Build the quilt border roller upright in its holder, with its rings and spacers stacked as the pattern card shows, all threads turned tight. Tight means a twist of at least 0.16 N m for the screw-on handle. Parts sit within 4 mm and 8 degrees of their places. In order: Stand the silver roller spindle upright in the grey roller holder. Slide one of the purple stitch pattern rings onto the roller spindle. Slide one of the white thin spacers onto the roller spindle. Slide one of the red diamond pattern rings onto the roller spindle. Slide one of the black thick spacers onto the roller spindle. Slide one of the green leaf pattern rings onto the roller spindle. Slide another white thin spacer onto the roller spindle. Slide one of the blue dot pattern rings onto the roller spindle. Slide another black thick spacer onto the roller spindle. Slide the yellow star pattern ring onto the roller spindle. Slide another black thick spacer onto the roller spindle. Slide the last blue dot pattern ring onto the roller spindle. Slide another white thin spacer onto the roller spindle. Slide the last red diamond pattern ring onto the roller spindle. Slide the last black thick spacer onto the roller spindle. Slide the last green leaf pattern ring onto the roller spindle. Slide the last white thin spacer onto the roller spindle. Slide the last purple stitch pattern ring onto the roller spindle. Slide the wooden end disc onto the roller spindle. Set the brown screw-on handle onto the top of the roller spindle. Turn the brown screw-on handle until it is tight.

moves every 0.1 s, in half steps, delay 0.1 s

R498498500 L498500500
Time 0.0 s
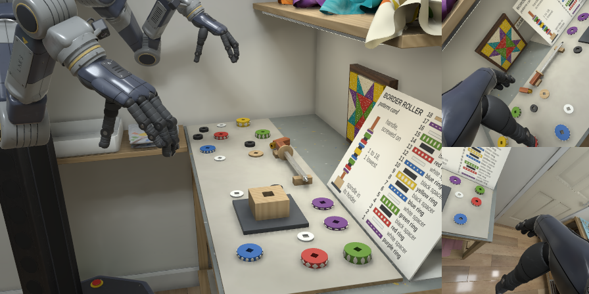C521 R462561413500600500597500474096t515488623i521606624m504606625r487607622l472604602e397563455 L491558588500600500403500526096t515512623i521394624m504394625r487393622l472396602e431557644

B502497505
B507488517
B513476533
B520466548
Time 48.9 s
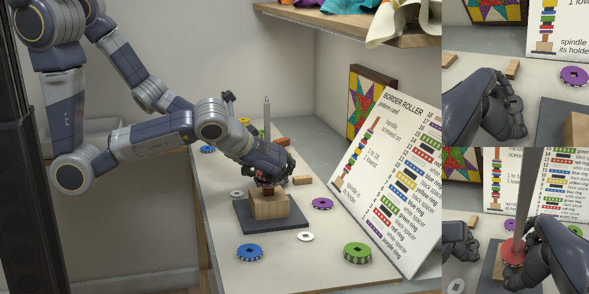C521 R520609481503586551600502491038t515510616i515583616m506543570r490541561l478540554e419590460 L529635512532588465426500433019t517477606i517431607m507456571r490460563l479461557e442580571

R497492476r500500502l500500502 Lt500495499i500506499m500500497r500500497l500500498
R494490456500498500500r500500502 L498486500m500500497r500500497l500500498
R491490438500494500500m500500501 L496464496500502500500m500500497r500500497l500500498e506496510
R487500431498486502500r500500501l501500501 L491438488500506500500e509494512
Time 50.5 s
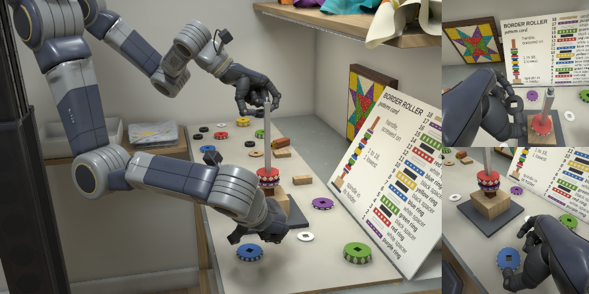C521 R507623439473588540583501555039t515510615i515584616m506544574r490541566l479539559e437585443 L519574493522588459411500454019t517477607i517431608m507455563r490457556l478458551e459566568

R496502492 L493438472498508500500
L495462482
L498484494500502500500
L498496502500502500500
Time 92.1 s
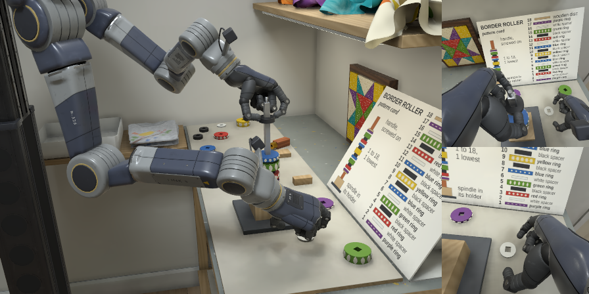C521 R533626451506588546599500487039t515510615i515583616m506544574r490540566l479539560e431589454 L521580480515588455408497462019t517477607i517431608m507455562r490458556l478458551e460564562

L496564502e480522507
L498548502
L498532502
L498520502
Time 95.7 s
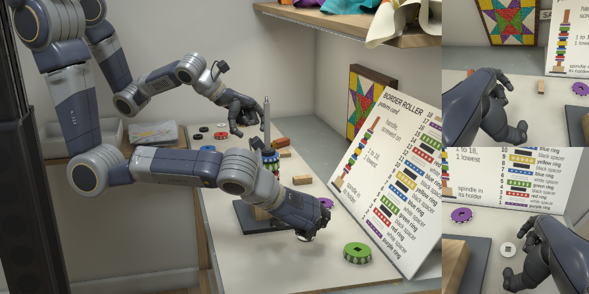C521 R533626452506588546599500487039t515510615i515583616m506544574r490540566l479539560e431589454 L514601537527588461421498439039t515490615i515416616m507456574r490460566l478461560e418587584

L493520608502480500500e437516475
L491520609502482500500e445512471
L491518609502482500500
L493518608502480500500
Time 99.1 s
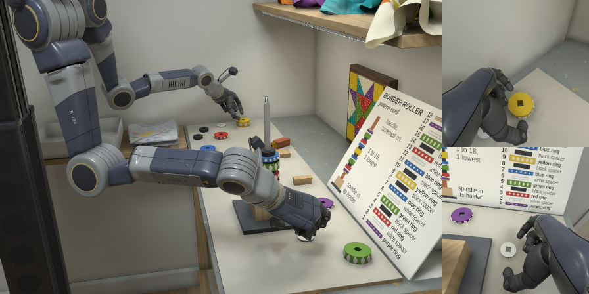C521 R533626452506588546599500487039t515510615i515583616m506544574r490540566l479539560e431589454 L512627656546588489478499402039t515490615i515416616m507456574r490459566l478461560e412582599

L510530504
L502524502
L498514500
hold
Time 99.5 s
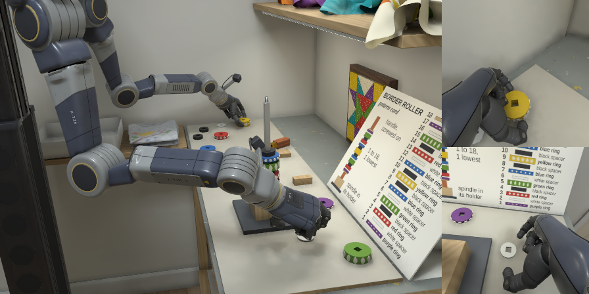C521 R533626452506588546599500487039t515510615i515583616m506544574r490540566l479539560e431589454 L514632657546588489478500402039t515490615i515416616m507456574r490460566l478461560e414582600

L498498498
hold
Lt500498496i500505494
Lt501495493i501505493
Lt501495493i501505493
Lt500499499i500500501
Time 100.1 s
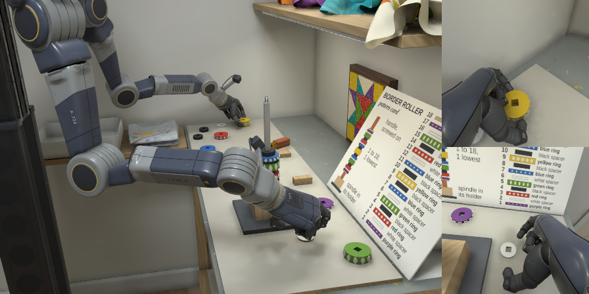C521 R533626452506588546599500487039t515510615i515583616m506544574r490540566l479539560e431589454 L514632657546588489478500402034t515487610i515420610m507456574r490459566l478461560e414582600

Lt500499503i500503502m500500499r500500499l501500499
Lt500496503i501507501m500500497r500500497l501499497
Lt500494501
Lt500493499i501506498m500500497r500500497l501500497
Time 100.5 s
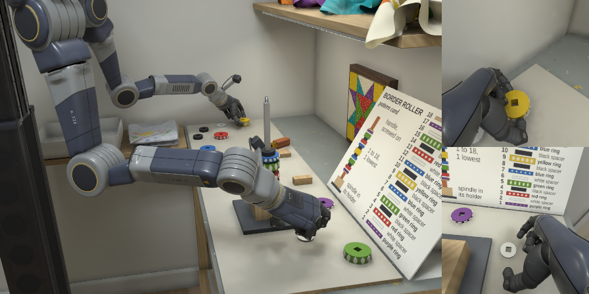C521 R533626452506588546599500487039t515510615i515583616m506544574r490540566l479539560e431589454 L514632657546588489478500402033t515487612i516421611m507456572r490459564l479461558e414582600

Lm500500497r500500497l501500498
Lm500500497l500500498
L498496498m500500497r500500497l500500498
L499478488500502500500m500500497l500500498
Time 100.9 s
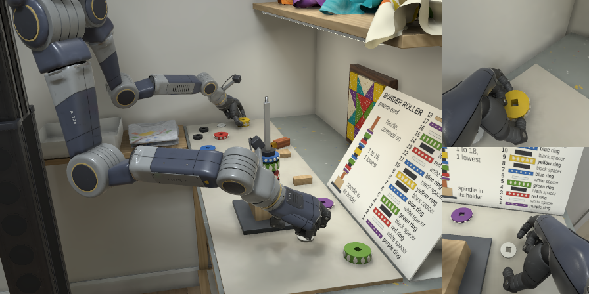C521 R533626452506588546599500487039t515510615i515583616m506544574r490540566l479539560e431589454 L514632657546588489478500402033t515486612i516421611m507456569r490460561l479460555e414582600

L499460474500506500500m500500497r500499497l500499498
L500450448500510500500e481510485
L500450422500514500500m500500497r500499498l500499498e479514475
L500450408500516500500e481514469
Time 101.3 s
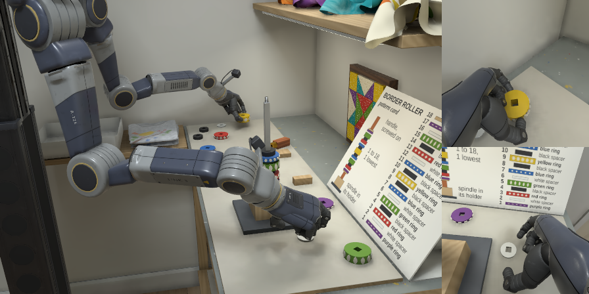C521 R533626452506588546599500487039t515510615i515583616m506544574r490540566l479539560e431589454 L514624648545588487473500404033t515486612i516421611m507456565r490459558l478460552e411584596

L502450404500518500500e485514469
L502454404500518500500m500499499r500499499l500499499e487512471
L501456402500518500500e491510472
L499456402500518500500e493508476
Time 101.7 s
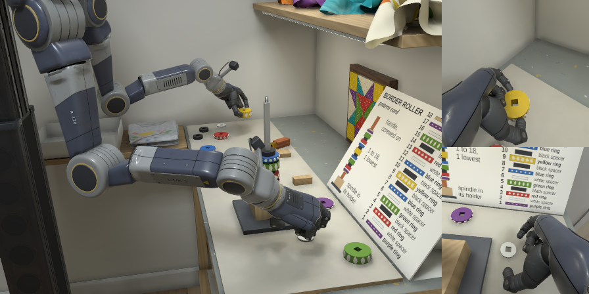C521 R533626452506588546599500487039t515510615i515583616m506544574r490540566l479539560e431589454 L515614628543588482461500408033t515486612i516421611m507456563r490458556l478459551e408587589

L499456402498516500500
L501458402498516500500
L501458402500518500500
L502458404500518500500
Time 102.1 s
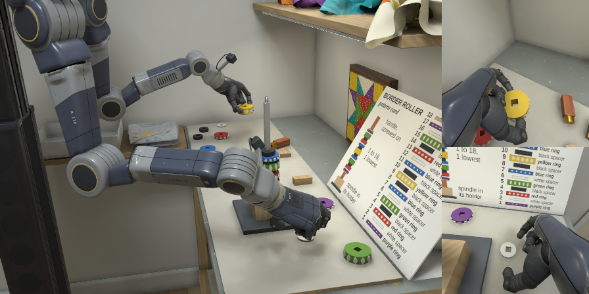C521 R533626452506588546599500487039t515510615i515583616m506544574r490540566l479539560e431589454 L515605606541588477450500413033t515486612i516421611m507455563r490458556l478458551e407588584

L501460402498516500500
L499460402498516500500e517496511
L499460402500516500500e523492519
L501460402500516500500e533490521
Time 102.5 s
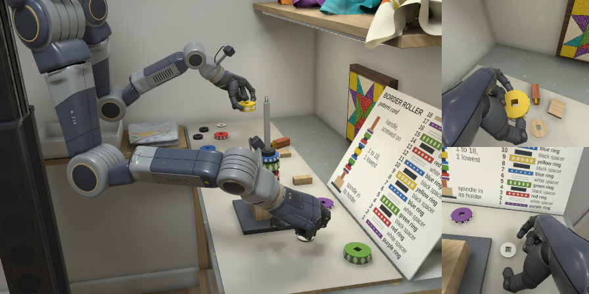C521 R533626452506588546599500487039t515510615i515583616m506544574r490540566l479539560e431589454 L515597587538588472441500419033t515486612i516421611m507455563r490458556l478458551e409588585

L501460402500518500500e543488522
L499460402500518500500e551486522
L499460402500516500500e559482517
L501460402498516500500t502494499r499499499e567478513
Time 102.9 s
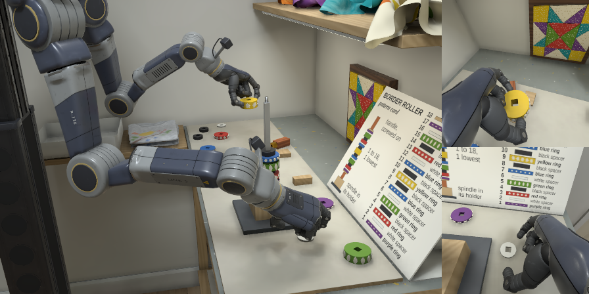C521 R533626452506588546599500487039t515510615i515583616m506544574r490540566l479539560e431589454 L515588563534588468430500428033t515486612i516421611m507455563r490458556l478458551e421585590

L502460404498516500500e572474507
L502460404500516500500e576470496
L499460402500518500500e577468486
L499460402500518500500e577466478
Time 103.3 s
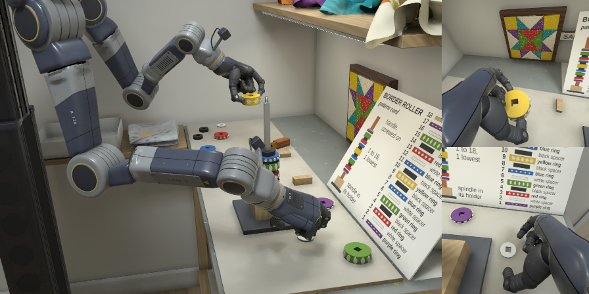C521 R533626452506588546599500487039t515510615i515583616m506544574r490540566l479539560e431589454 L516579541530588464422500437033t516486612i516421611m507455563r490457556l478458551e438578589

L499460402498516500500e575464471
L502458404498516500500e570460463
L502458404500516500500e566458455
L500458404500516500500e560458449
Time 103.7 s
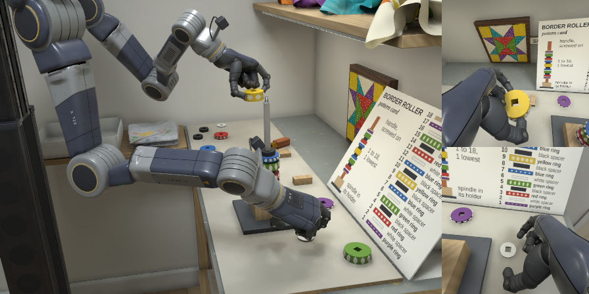C521 R533626452506588546599500487039t515510615i515583616m506544574r490540566l479539560e431589454 L516570519525588460415500447033t516486612i516421611m507455563r490457556l478458551e453570581

L499460402500518500500e554458445
L500460406498516498500e546458446
L500462412498514498500e538458446
L499470428500512500500t499494499
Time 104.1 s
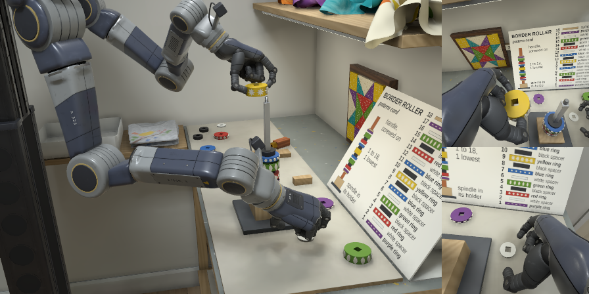C521 R533626451506588546599500487039t515510615i515583616m506544574r490540566l479539560e431589454 L517562498520588458409500458033t516486612i516421611m507455563r490457556l478458551e464560569

L498478450500510500500
L499488476
L498494494
hold
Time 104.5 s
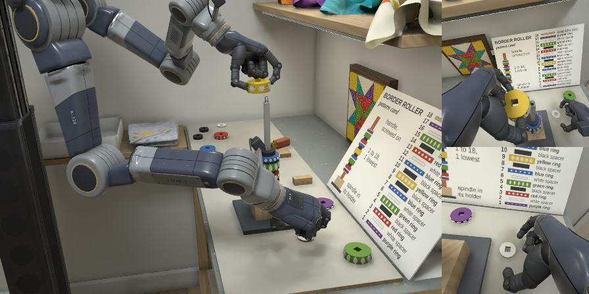C521 R533626451506588546599500487039t515510615i515583616m506544574r490540566l479539560e431589454 L517558488517589457407500463033t515486612i516421611m507455563r490457556l478458551e466557563

hold
hold
hold
L498500504
L498500506
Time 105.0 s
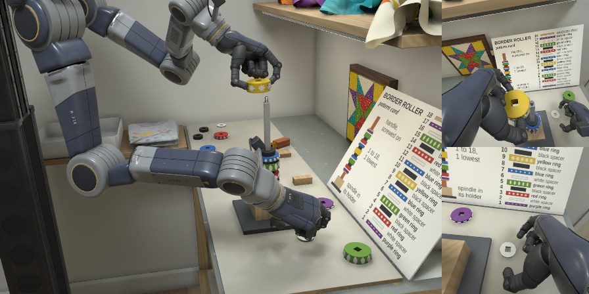C521 R533626451506588547599500487039t515510615i515583616m506544574r490540566l479539560e431589454 L517558488517588457407500463033t515486612i516421611m507455563r490457556l478458551e466557564

hold
hold
hold
L504498490
L509498478
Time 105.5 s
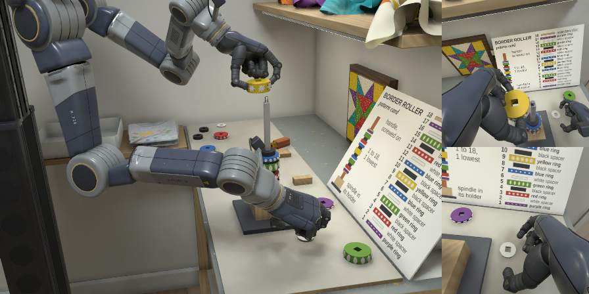C521 R533626451506588546599500487039t515510615i515583616m506544574r490540566l479539560e431589454 L517559488517588457407500463033t515486612i516421611m507455563r490457556l478458551e466557563

L511500469502500502500
L513500469
L509502476502500500500
L503506488
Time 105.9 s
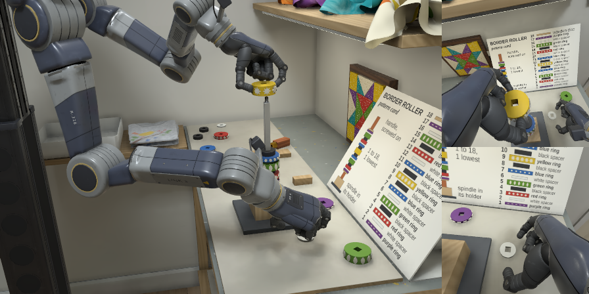C521 R533626451506588546599500487039t515510615i515583616m506544574r490540566l479539560e431589454 L520559482516589458407499463033t515486612i516421611m507455563r490457556l478458551e467554558

L500512498500500500500
L498518502
L498518502
L498518502
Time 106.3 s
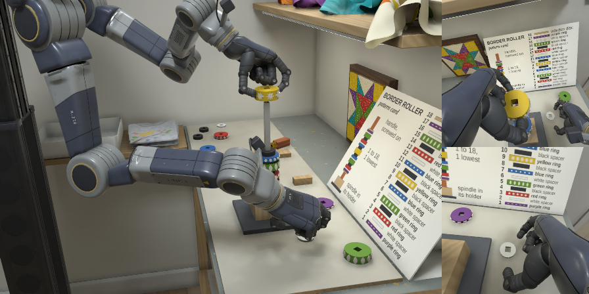C521 R533626451506588546599500487039t515510615i515583616m506544574r490540566l479539560e431589454 L520562481516589458407499463033t515486612i516421611m507455563r490457556l478458551e466555558

L496532502e494512510
L496554502
L498574502
L498586502
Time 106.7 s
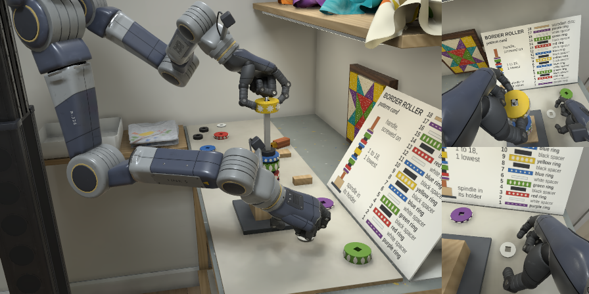C521 R533626451506588547599500487039t515510615i515583616m506544574r490540566l479539560e431589454 L520572481516589458407499463033t515486612i516421611m507455563r490457556l478458550e463560560

L496582502
L496568502e480524511
L498546502
L498526502
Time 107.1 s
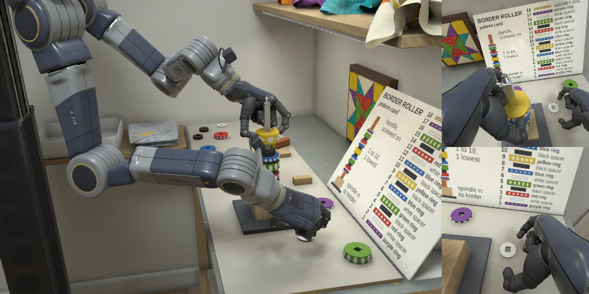C521 R533626451506588546599500487039t515510615i515583616m506544574r490540566l479539560e431589454 L520588481516589458407499463033t515486612i516421611m507455563r490457556l478458551e459566562

L498510502
hold
hold
Lt501496499i500504499
Lt500499500i500501500
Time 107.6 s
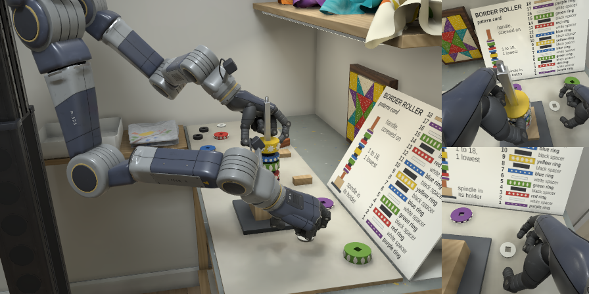C521 R533626451506588546599500487039t515510615i515583616m506544574r490540566l479539560e431589454 L520591481516589458407499463033t515487611i516421611m507455563r490457556l478458551e458567562

Lt500501501i500499501
Lt499502503i500498504
Lt500502504i500498505
Lt499501503
Lt500500502
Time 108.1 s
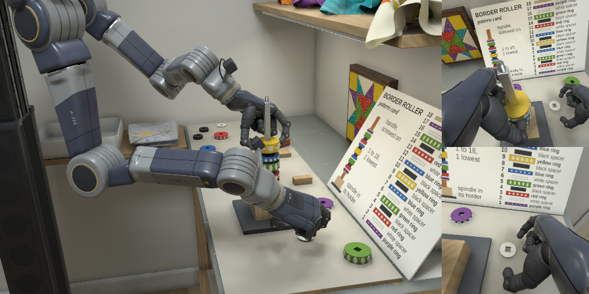C521 R533626451506588546599500487039t515510615i515583616m506544574r490540566l479539560e431589454 L520591481516589458407499463038t514490616i515418616m507455563r490457556l478458551e458567562

Lt500500501
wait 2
L496496504
L491492518
L484490537i500499501m500501503r500502502l500501502
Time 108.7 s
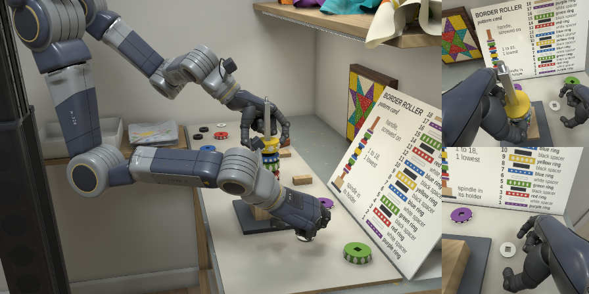C521 R533626451506588546599500487039t515510615i515583616m506544574r490540566l479539560e431589454 L520590481516589458407499463038t515489616i515418616m507455563r490457556l478458551e458567563

L477490563t500501499i500498500m500501507r500501503l500501503
L474494585500498500500i500498500m500502507r500502507l501502506e465530562
L477504599m500500506l501501503e449534568
L481516607500498498500m500500505r500500503e431540567
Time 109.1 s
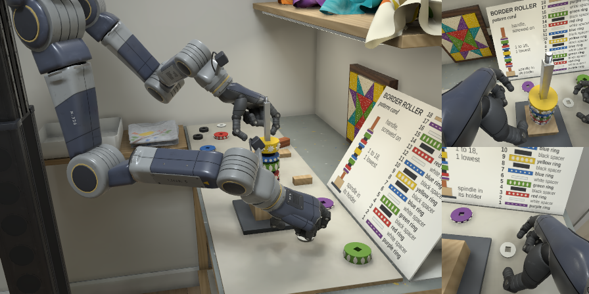C521 R533626452506588547599500487039t515510615i515583616m506544574r490540566l479539560e431589454 L515589499517589458408500462039t515490615i515416616m507457570r490460562l478460556e450574576

L483522609500496496500r500500502l500500502e417542560
L483524609500496496500r500500502e406542548
L483522609502496496500r500501503e397538533
L485522609502496496500r500500502l501500502e390536513
